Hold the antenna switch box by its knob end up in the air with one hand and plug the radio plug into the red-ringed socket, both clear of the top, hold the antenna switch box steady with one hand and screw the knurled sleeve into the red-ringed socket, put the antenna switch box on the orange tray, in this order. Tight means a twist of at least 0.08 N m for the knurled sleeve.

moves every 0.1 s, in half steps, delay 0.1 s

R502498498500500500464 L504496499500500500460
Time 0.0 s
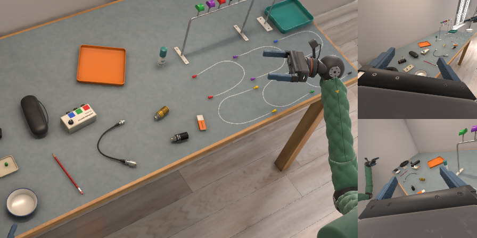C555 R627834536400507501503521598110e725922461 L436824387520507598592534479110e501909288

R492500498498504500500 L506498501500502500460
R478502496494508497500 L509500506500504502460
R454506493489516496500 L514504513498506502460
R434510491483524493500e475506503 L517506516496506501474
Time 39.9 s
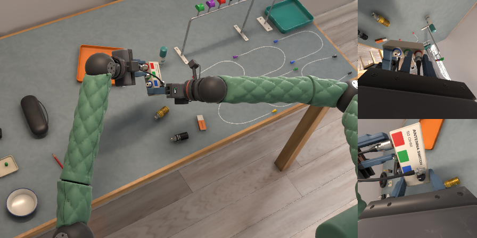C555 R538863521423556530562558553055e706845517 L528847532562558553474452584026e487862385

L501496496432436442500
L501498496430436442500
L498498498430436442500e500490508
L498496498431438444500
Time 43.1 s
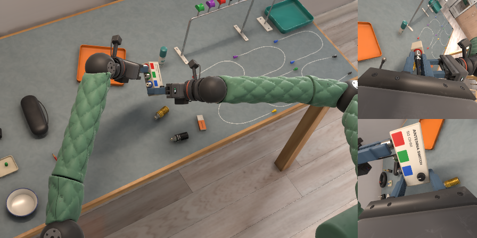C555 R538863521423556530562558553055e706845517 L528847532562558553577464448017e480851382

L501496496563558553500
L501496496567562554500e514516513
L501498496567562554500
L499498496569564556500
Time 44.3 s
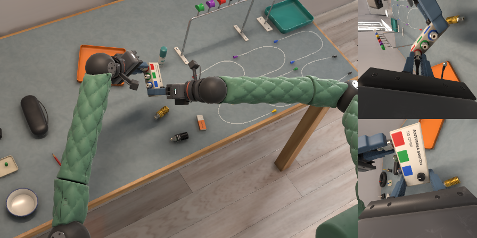C555 R538863521423556530562558553055e706845517 L528847532562557554440578486017e484858384

L501498494565562555500
L499500494566564558500e512506512
L499500494567562556500
L499498494567564556500
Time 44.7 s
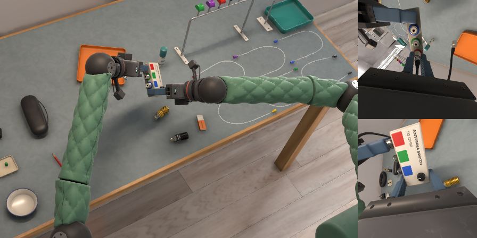C555 R538864521423556530562558553055e706844517 L528847532562558553422539549017e485860384

L501498496566564558500
L501498496566562558500e508502512
L499500494567562556500
L499498494567562556500
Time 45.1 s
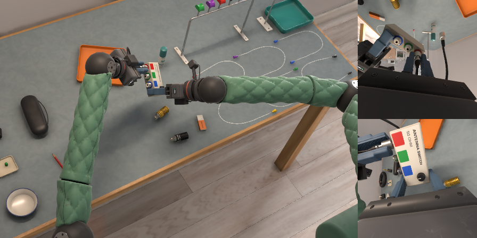C555 R538864521423556530562558553055e705844517 L528847532562558553451475584017e486861385

L499498496567562556500
L499498496567562556500e508502510
L497498495568562558500
L497498495568562558500
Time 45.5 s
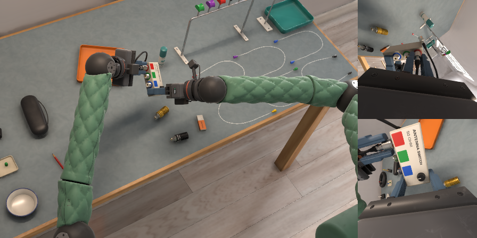C555 R538864521423556530562557553055e705844517 L528847532563557553510427568017e487863386

L494502497572564561500
L496498497563556553500
L497498495540536534500
hold
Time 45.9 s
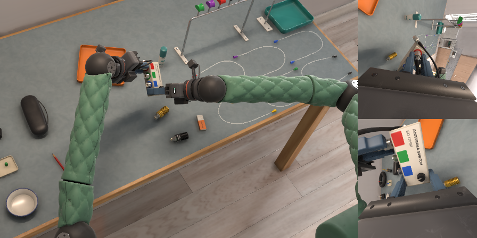C555 R538864521423556530562557553055e705844517 L528847532563558553562422511017e488864386

hold
hold
hold
L501496496500500500500
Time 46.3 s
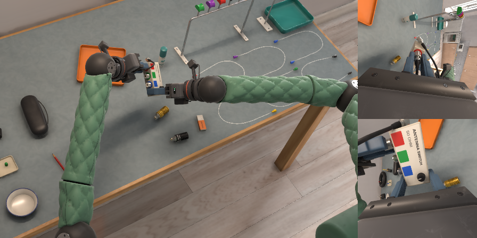C555 R538864521423556530562557553055e705844517 L528847532563558553566425503017e488864386

hold
hold
hold
L496498497486486489510
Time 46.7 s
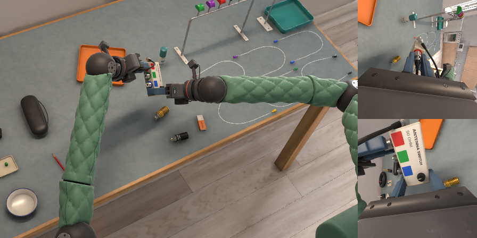C555 R538863521423556530562557553055e705844517 L529847532563558553567425503017e488864386

L494500497470472476509
L494498497451454460500
L497498495437442449500
L497498495429434444500e501492506
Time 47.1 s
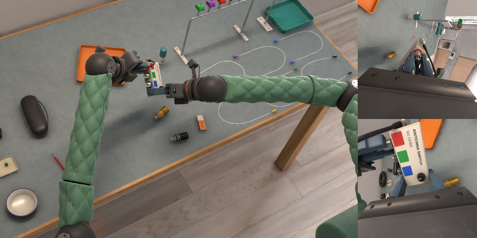C555 R538864521423557529562557553055e705844517 L528847532563557553550419529017e488864386

L499496496428432441500
L498496498430436442500
L500498498428436441500
L500496498431436444500e500492508
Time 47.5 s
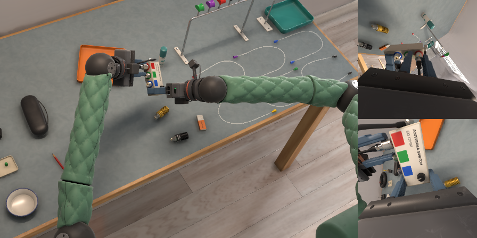C555 R538863521423556530562558553055e706845517 L528847532562558553489440579026e488863386

L501494496431436444500
L499496496432436442500
L499496496432436442500
L500498498430436442500e503492507
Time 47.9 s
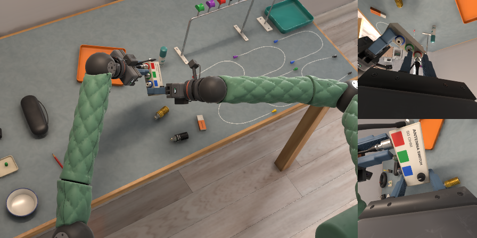C555 R538863521423556530562558553055e706845517 L528847532562558553436499577026e487862385

L500496498430436442500
L499496496429436444500
L501496496432436442500
L500496498432436442500e502494509
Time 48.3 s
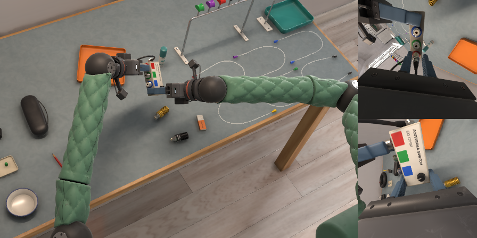C555 R538863521423556530562558552055e706845517 L528847532562558553424560524026e486860385

L500496498430436442500
L498494498431436444500
L499498496430436442500
L499498496430436442500e501492506
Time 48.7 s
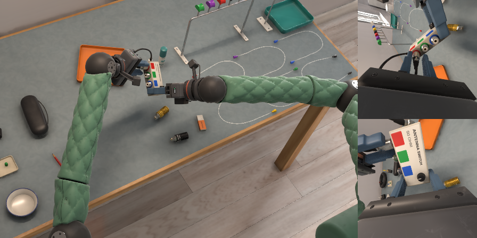C555 R538863522423556530563558552055e705844517 L528847532562558553461581456026e484858384

L498498498432436442500
L498496498430434442500
L501496496430436442500
L501494496432436442500e501492506
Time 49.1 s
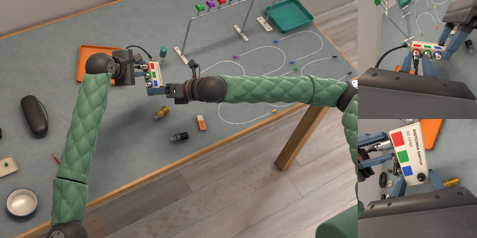C555 R538863521423556530563557553055e705844517 L528847532562558553525549417026e483856383

L500496498432436442500
L498496498432436442500
L501498496433440444500e501490506
L501496496458462465500
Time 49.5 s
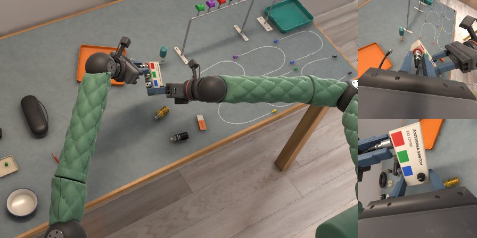C555 R538863521423556530563557553055e705844517 L528847532562558553571486431026e482854383

L499496496486486489500
hold
L500496498502500500486
hold
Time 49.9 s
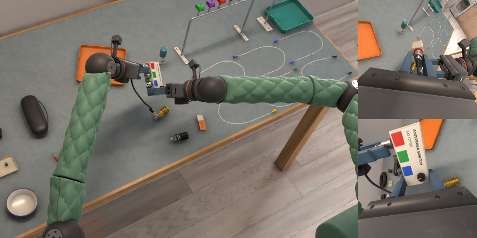C555 R538863521423556530562558553055e706845517 L528847531562558553578463449026e481852382

hold
hold
L499496496504504503500
L499496496528526522493
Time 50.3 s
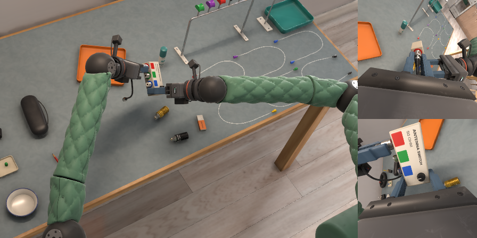C555 R538863522423556530562558553055e706845517 L528847532562558553578463449017e481852382

L500496498555550543504
L500496498565560553500
L501496496567562556500e513512515
L501498496567562556500
